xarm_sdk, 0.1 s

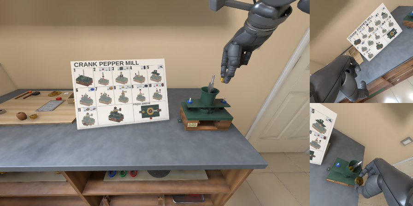R 565 -223 251, -4 1 -100, 97 -22 -4, 11, tips 16 28 124, 16 63 125, 7 45 63, -10 43 56, -22 42 51. L 344 316 303, 0 0 -100, -100 -1 0, 18, tips 17 -24 106, 17 -70 108, 6 -44 74, -10 -40 66, -21 -39 59. Base. Head 0 17. Camera 216 1 366, 85 0 -52, 0 -100 0
right.set_servo_cartesian([564.5, -223.3, 251.4, -177.9, 0.2, 77.2])
right.set_gripper_position(97)
right.move_thumb(15.8, 27.6, 124.2)
right.move_index(15.6, 62.5, 125.5)
right.move_middle(6.7, 44.6, 63.2)
right.move_ring(-10.3, 42.6, 56.1)
right.move_little(-22.0, 41.9, 50.7)
left.set_servo_cartesian([343.7, 316.0, 302.6, 180.0, -0.3, -89.6])
left.set_gripper_position(157)
left.move_thumb(16.9, -24.1, 106.4)
left.move_index(17.1, -69.9, 108.1)
left.move_middle(6.5, -43.8, 73.7)
left.move_ring(-9.9, -40.2, 66.2)
left.move_little(-21.1, -38.9, 59.5)
base.move(0.0, 0.0, 0.0)
head.move(-0.1, 17.0)

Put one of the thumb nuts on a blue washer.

right.set_servo_cartesian([600.6, -261.0, 222.2, -177.4, 0.3, 76.7])
right.set_gripper_position(0)
right.move_thumb(17.1, 40.4, 121.1)
right.move_index(17.4, 50.7, 121.7)
right.move_middle(6.7, 44.1, 63.4)
right.move_ring(-10.4, 42.9, 56.1)
right.move_little(-21.5, 41.9, 50.5)
left.set_servo_cartesian([343.5, 315.8, 303.0, 180.0, -0.3, -89.6])
left.set_gripper_position(159)
left.move_middle(6.5, -43.9, 73.4)
left.move_ring(-10.0, -40.3, 65.6)
left.move_little(-20.7, -38.8, 59.5)
base.move(-0.1, 0.0, 0.0)
head.move(0.0, 17.2)
